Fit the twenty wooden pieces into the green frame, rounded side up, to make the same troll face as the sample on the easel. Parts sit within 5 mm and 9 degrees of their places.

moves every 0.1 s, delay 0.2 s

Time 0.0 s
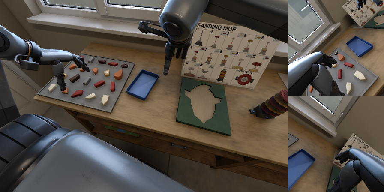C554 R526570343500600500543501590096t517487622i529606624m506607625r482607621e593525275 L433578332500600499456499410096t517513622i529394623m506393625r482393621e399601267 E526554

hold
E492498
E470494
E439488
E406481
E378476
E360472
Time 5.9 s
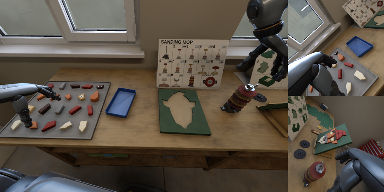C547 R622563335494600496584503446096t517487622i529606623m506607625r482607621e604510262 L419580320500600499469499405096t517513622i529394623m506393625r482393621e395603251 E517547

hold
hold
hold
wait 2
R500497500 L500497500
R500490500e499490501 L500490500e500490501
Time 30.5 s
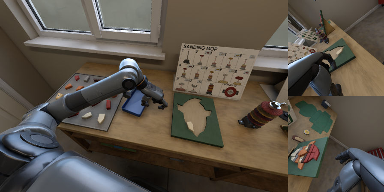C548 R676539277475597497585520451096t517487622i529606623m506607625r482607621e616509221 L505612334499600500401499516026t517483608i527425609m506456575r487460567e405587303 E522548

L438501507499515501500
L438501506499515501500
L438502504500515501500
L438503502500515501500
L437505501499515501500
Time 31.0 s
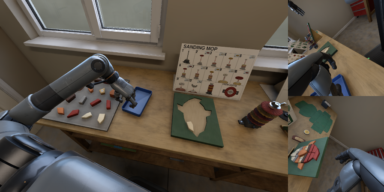C548 R676539277475597497585520451096t517487622i529606623m506607625r482607621e616509221 L472612338500600500410500543026t517483608i527425609m506456575r487460567e391581289 E522548

L438506500499515501500e488489482
L439509499499516501500e486477486
L440512498499517502500e484466488
L445519498500516502500e487466491
L452526498500514501500e492476494
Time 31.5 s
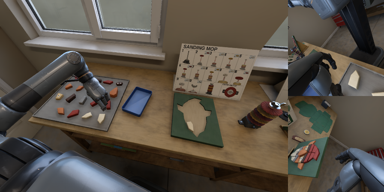C548 R676539277476597497585520451096t517487622i529606623m506607625r482607621e616509221 L439616337500600499426501567026t517483608i527425609m506456575r487460567e384572280 E522548

L465530498499510501500e497491497
L478529499500506501500e500502499
L490521500500503501500
L497511500
L499504500
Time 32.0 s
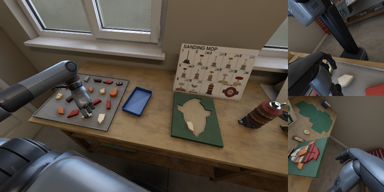C548 R676539277476597497585520451096t517487622i529606623m506607625r482607621e616509221 L423629336500600498438501578026t517483608i527425609m506456575r487460567e382567278 E522548

L500501499
R500500500
hold
L500501500t500497500i500503500
L500507500500501500500t500495500i499505500
L500513500500502500500
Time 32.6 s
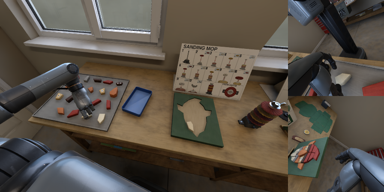C548 R676539277476597497585520451096t517487622i529606623m506607625r482607621e616509221 L422631336499600498438501578026t517483608i527425609m506456575r487460567e382568278 E522548

L500515500i500505500
L500514500t500498500i500505500
L500508500i500505500
Lt500498500i500505500
L500500500t500497500i500505500
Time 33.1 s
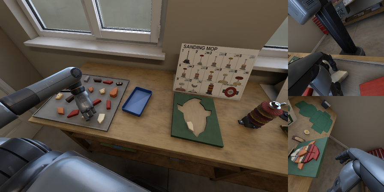C548 R676539277476597497585520451096t517487622i529606623m506607625r482607621e616509221 L422637336499600498439501579016t517477608i526432609m506456575r487460567e383570279 E522548

Lt500496500i500505500
Lt500499499i500501499
Lt501497498i500503498m500500497r500500498
Lt501496498i500504497r500500497
Lm500500497
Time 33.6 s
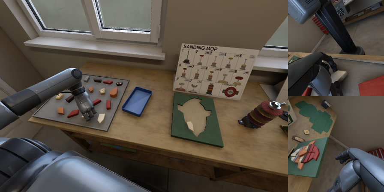C548 R676539277476597497585520451096t517487622i529606623m506607625r482607621e616509221 L422637336499600498439501579013t517476608i526436609m506456575r487460567e383570279 E522548

Lt500496499i499506498m500500497r500500497
Lm500500497r500500497
L500499500m500500497
L500498500m500500497r500500497
L500494500
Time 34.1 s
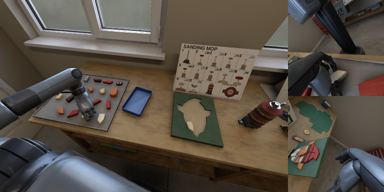C548 R676539277476597497585520451096t517487622i529606623m506607625r482607621e616509221 L422637336499600498439501579011t517474608i526436609m506456569r487460562e383570279 E522548

L501485500m500500497r500500497
L503476499
L513471497500499500500m500500497r500499498
L525470496500498500500
L540478495500497500500e501494507
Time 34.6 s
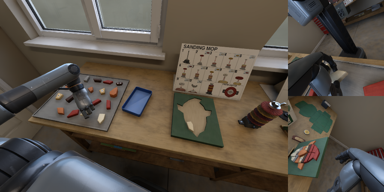C548 R676539277476597497585520451096t517487622i529606623m506607625r482607621e616509221 L425628336499600499439500579011t517474608i526436609m506456565r487459558e382567278 E522548

L553488494500495500500m500499499r500499499e504500512
L559495494500494499500e507505516
L561499493500494499500
L561500493500494499500
L561501493501494499500
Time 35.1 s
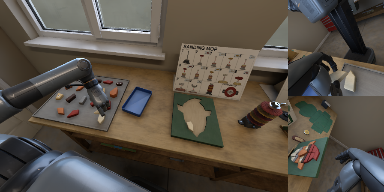C548 R676539277476597497585520451096t517487622i529606623m506607625r482607621e616509221 L452622333498600499432499573012t517474608i526436609m506455564r487458557e385568286 E522548

L562501493501494499500
L562500493500494499500
L562500494500494498500
L562500494501494498500
L562500493501494499500
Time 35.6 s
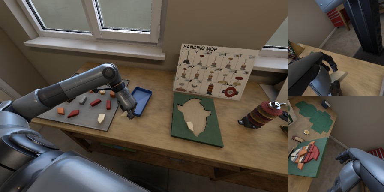C548 R676539277476597497585520451096t517487622i529606623m506607625r482607621e616509221 L485622329497600499425499566012t517474608i526436609m506455564r487458557e397578300 E522548

L562500493500493499500
L562500493500494499500
L563500493501494499500
L563500493501494499500
L562500493501494498500
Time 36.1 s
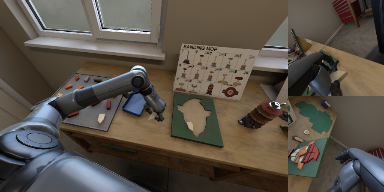C548 R676539277476597497585520451096t517487622i529606623m506607625r482607621e616509221 L519622325497600499418498557012t517474608i526436609m506455564r487458557e419588314 E522548

L562500492501494499500
L562501492500494499500
L562501493500494499500
L561503493501494499500
L558508493501495499500
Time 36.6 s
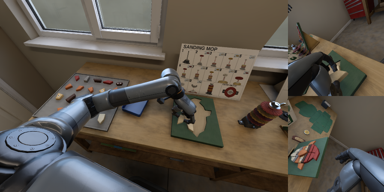C548 R676539277476597497585520451096t517487622i529606623m506607625r482607621e616509221 L552622321497600499412498547012t517474608i526436609m506455564r487458557e448591320 E522548

L551514494501495499500
L536520496501496499500
L521524497
L509519499
L502511500
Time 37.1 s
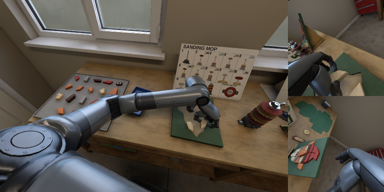C548 R676539277476597497585520451096t517487622i529606623m506607625r482607621e615509221 L574630318497600500409497541012t517474608i526436609m506455564r487458557e467592318 E522548

hold
L500502500t502497499r500499500
hold
hold
hold
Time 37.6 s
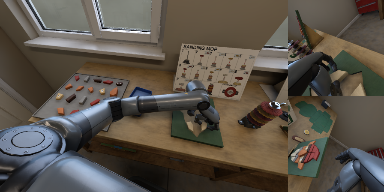C548 R676539277476597497585520451096t517487622i529606623m506607625r482607621e616509221 L575633318498600500409498541012t517474608i526436609m506455564r486457557e468593317 E522548

L499502500500499500500
L499505501500498500500
L499506501500498500500
L499505500
L499505500
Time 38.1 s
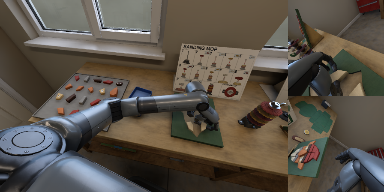C548 R676539277476597497585520451096t517487622i529606623m506607625r482607621e616509221 L575635318498600500408498539012t518474608i526436609m506455564r486457557e467594317 E522548

L500505499
L501505499
hold
hold
L500500500
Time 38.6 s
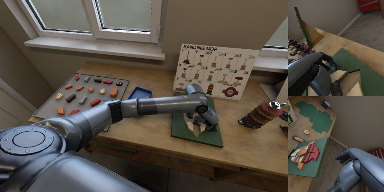C548 R676539277476597497585520451096t517487622i529606623m506607625r482607621e616509221 L575637318498600500408498539012t518474608i526436609m506455564r486457557e467594316 E522548

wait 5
L500501500t500498499i500503499
Lt500499500i500501500
Lt500501500i500499500
Lt500502500i500498500
L500499500t500503499i500497500
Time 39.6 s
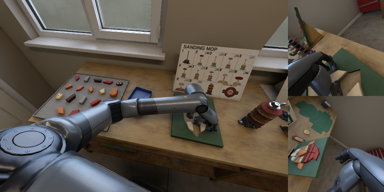C548 R676539277476597497585520451096t517487622i529606623m506607625r482607621e616509221 L575637318498600500408498539013t517475609i526435609m506455564r486457557e467594316 E522548

L500495500t500503499i500497500
L499485500t500508500i501490500m500501504r500501504
L495476501t500506500i501492500m500501507r500501505
L485472503500499500500t500504500m500502508r500501505
L473473506500498500500m500500506r500501505
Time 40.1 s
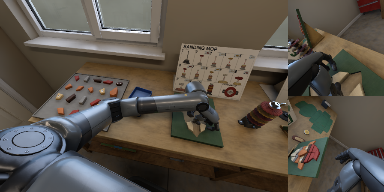C548 R676539277475597497585520451096t517487622i529606623m506607625r482607621e616509221 L574631318498600500408498539024t517482608i526427609m506456567r487458560e466593318 E522548

L459480510500497501500t500499500m500500504r500501504
L448488512500496501500m500499503r500501504
L442495513500496500500
L440499514500496500500
L440500514499496501500
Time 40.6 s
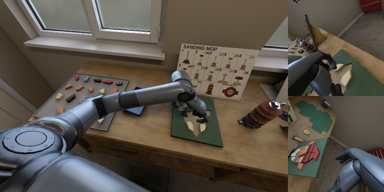C548 R676539277475597497585520451096t517487622i529606623m506607625r482607621e616509221 L552622324498600501406498533025t517482608i527425609m506456574r487459566e445593319 E522548

L441500514499496501500
L441501514500496501500
L440501514500496501500
L440501514500496501500
L440501514500496501500
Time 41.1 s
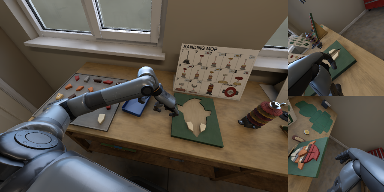C548 R676539277475597497585520451096t517487622i529606623m506607625r482607621e616509221 L519622331498600500403498525025t517482608i527425609m506456575r487459566e415589310 E522548

L440501514500496501500
L442500513500496501500
L448500512500497501500
L457500510499497500500
L472500507
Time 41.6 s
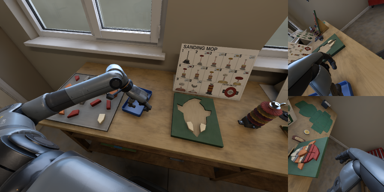C548 R676539277475597497585520451096t517487622i529606623m506607625r482607621e616509221 L489622339498600501402498518025t517482608i527425609m506456575r487459566e394578295 E522548

L485501504500499501500
hold
L499500501
hold
hold
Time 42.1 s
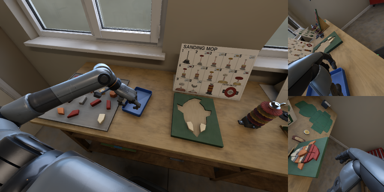C548 R676539277476597497585520451096t517487622i529606623m506607625r482607621e616509221 L481622340498600500401498516025t517482608i527425609m506456575r487459566e390575291 E522548

B499500501
B493500509
B482500523
R498498499 L498499498 B470499540
B459498555
R496497498 B451497565
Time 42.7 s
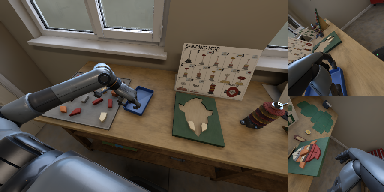C548 R676540277475597496585520451096t517487622i529606623m506607625r482607621e614509220 L480622340497600500401497516025t517482608i527425609m506456575r487459566e387575286 E522548

R498499499 L498499499 B446496569
B445496569
L500499499500499500500 B447497565
L501500499 B453497557
B462498548
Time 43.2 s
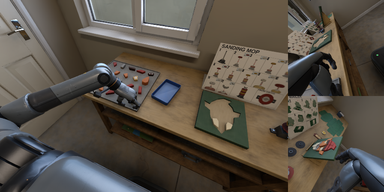C548 R676539278476597497585520451096t517487622i529606623m506607625r482607621e615509221 L480622341498600500401498516025t517482608i527425609m506456575r487459566e387575286 E522548

B472499534
R502502502 L502501503 B485499517
R503502500 L503501502 B499499507
L503501502 B513499511
R503502503 B526500525
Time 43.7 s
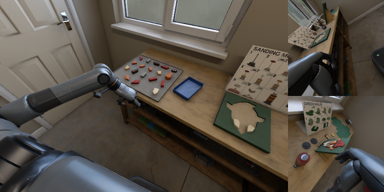C548 R676539278476597497585520451096t517487622i529606623m506607625r482607621e617509222 L481621341498600501401498515025t517482608i527425609m506456575r487459566e391575292 E522548

R500501506 B538501542
L498502503 B549502553
R498500506 B557503558
B561503561
B562504562
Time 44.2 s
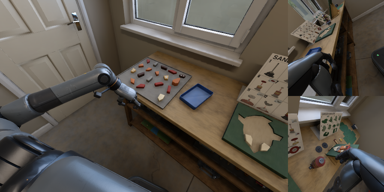C548 R676539278476597497585520452096t517487622i529606623m506607625r482607621e617509227 L480621341498600500401498515025t517482608i527425609m506456575r487459566e389575292 E522548

B560504560
B555503555
B547502544
B536502534
R500499495 B524501523
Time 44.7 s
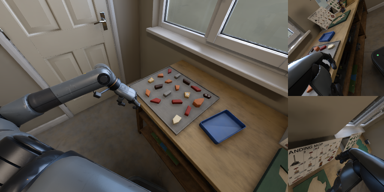C548 R676539278475597496585520451096t517487622i529606623m506607625r482607621e616509224 L480622340498600500401498515025t517482608i527425609m506456575r487459566e389575290 E522548

L500498497 B511501509
R499498494 L500498498501501500500 B502501495
B499501485
L501499498500500500500 B499501475
R502501500 L502500500 B500501466
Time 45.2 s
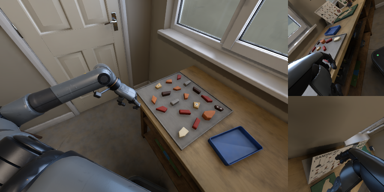C548 R676539278476597496585520451096t517487622i529606623m506607625r482607621e616509220 L480622341498600500401498516025t517482608i527425609m506456575r487459566e391575292 E522548

R502501500 B500501458
B500501450
B500501442
L501499499 B500501435
R500500499 B500501430
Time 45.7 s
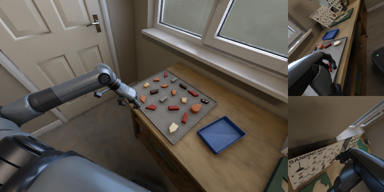C548 R676539277476597496585520451096t517487622i529606623m506607625r482607621e616509217 L481622340498600500401498516025t517482608i527425609m506456575r487459566e392575294 E522548

B500501426
R500500499 B500501422
B500501419
B501501418
B501501419
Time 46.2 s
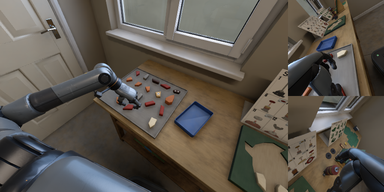C548 R676539277476597496585520451096t517487622i529606623m506607625r482607621e616509216 L481622341498600500401498516025t517482608i527425609m506456575r487459566e392575295 E522548

B500501421
B500501424
B501501429
B501501434
B501501440
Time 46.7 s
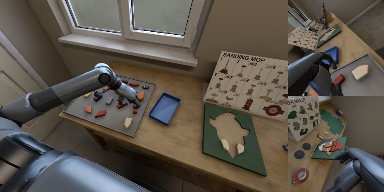C548 R676539277475597497585520451096t517487622i529606623m506607625r482607621e616509217 L481622341498600500401498516025t517482608i527425609m506456575r487459566e392575294 E522548

B501501448
L499500500 B500501456
R499499501 B500501465
R499499501 B501501475
L499500500 B501501485
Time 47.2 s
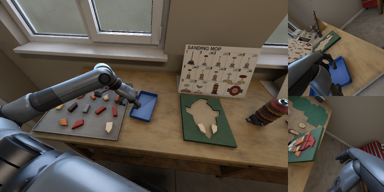C548 R676539277475597497585520451096t517487622i529606623m506607625r482607621e616509219 L481622341497600500401497516025t517482608i527425609m506456575r487459566e391575293 E522548

R499500503 L498501501
hold
hold
hold
hold
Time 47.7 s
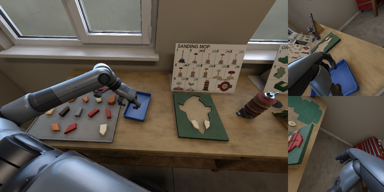C548 R676539277476597497585520451096t517487622i529606623m506607625r482607621e616509221 L480622341498600500401498516025t517482608i527425609m506456575r487459566e390575291 E522548

L497500501 B500500500
L491500503
L476500507500498500500
L462500511500497500500
L450500515499497500500
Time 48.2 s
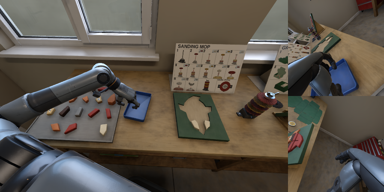C548 R676539277475597497585520451096t517487622i529606623m506607625r482607621e616509221 L477622342498600500401498515025t517482608i527425609m506456575r487459566e388574289 E522548

L444500517499497500500
L441500518500496500500
L440500518500496500500
L440500518499496500500
L440500518499496500500e497496494
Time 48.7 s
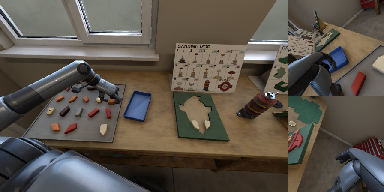C548 R676539277475597497585520451096t517487622i529606623m506607625r482607621e616509221 L449622350499600500400499508025t517482608i527425609m506456575r487459566e383572278 E522548

L440501517499496501500e498494499
L440500517499496501500e500496503
L440501517500496501500e501497507
L440502517500496500500e503498511
L442506516500496501500e505499515
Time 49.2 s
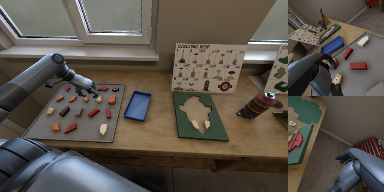C548 R676539277476597497585520451096t517487622i529606623m506607625r482607621e616509221 L417622360500600498400500501025t517482608i527425609m506456575r487459566e383571278 E522548

L447510514500497501500e506498518
L460517510500498501500
L475520507500498501500
L488516503
L496509501
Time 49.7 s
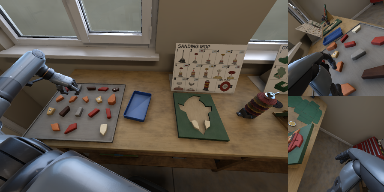C548 R676539277476597497585520451096t517487622i529606623m506607625r482607621e616509221 L390627367501600498400500495025t517482608i527425609m506456575r487459566e386571286 E522548

L500504500
hold
hold
hold
L500507501t500495500i500505500
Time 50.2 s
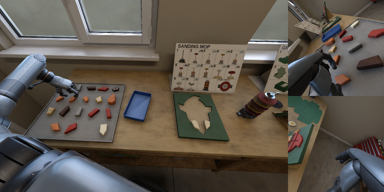C548 R676539277476597497585520451096t517487622i529606623m506607625r482607621e616509221 L388631367500600498400500494025t517482608i527425609m506456575r487459566e387572287 E522548

L500514501
L500517500i500505500
L500514500i500505500
L501508500t500499500i500505500
L500503500t500498500i500505500
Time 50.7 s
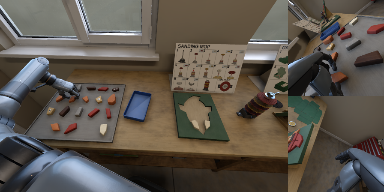C548 R676539277476597497585520451096t517487622i529606623m506607625r482607621e616509221 L388637367500600498400500494018t517477608i526431609m506456575r487459566e388575288 E522548

Lt500497500i500505500
Lt500496500i500505500
Lt500500499i500501500
Lt500498499i500502499m500500499r500500499
L500500500t501496498i500504497m500500497r500500497
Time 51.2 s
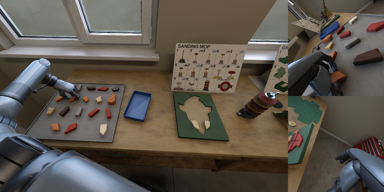C548 R676539277476597497585520451096t517487622i529606623m506607625r482607621e616509221 L388638367500600498400500494013t517475608i525436609m506456575r487459566e388575288 E522548

hold
Lt500495498i499506497m500500497r500500497
Lt500496499m500500497r500500497
Lm500500497
L500498500m500500497r500500497
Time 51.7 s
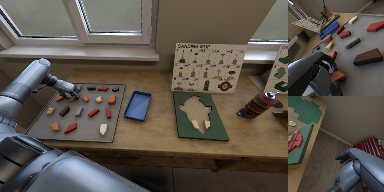C548 R676539277476597497585520451096t517487622i529606623m506607625r482607621e616509221 L388638367500600498400499494012t517474607i526435609m506456571r487459562e388575288 E522548

L500494500i499506498m500500497r500500497
L501484500t501497499m500500497
L504475499m500500497r500499497
L514470498m500500497
L526470497
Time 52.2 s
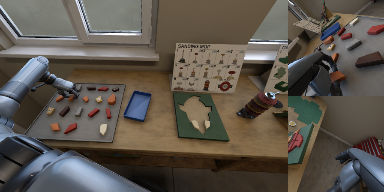C548 R676539277476597497585520451096t517487622i529606623m506607625r482607621e616509221 L389632367499600499400499494012t517474608i526435609m506456566r487459558e387573287 E522548

L541478496m500499499r500499499e493492488
L553487495500501500500r500499500e495496490
L559494495e497499492
L561498494
L561500494
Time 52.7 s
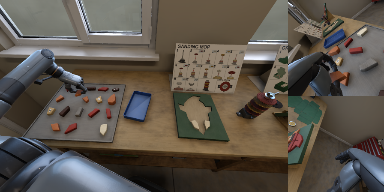C548 R676539277476597497585520451096t517487622i529606623m506607625r482607621e616509221 L412622365498600499400498495012t517474608i526436609m506455564r486457557e383570281 E522548

L561500495500501499500
L562500495
L562500495
L562500495
L562500495501501499500
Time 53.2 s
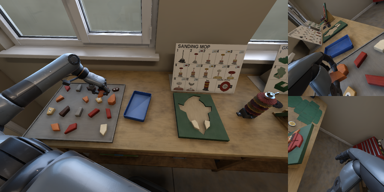C548 R676539277476597497585520451096t517487622i529606623m506607625r482607621e616509221 L445622362498600498400498496012t517474608i526436609m506455564r486457557e386572285 E522548

L562500495
L562500495
L562500495
L562500495
L562500495501501499500
